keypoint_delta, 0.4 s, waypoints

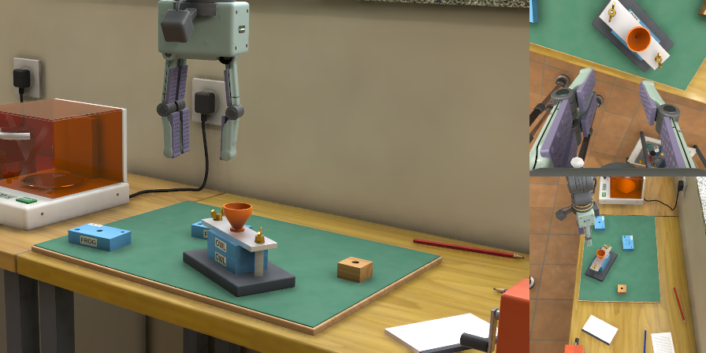R -62 175 934, 0 100 1, 95 0 -31, 46. Camera 346, 1 22 97, 100 -3 0

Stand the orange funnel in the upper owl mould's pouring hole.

done
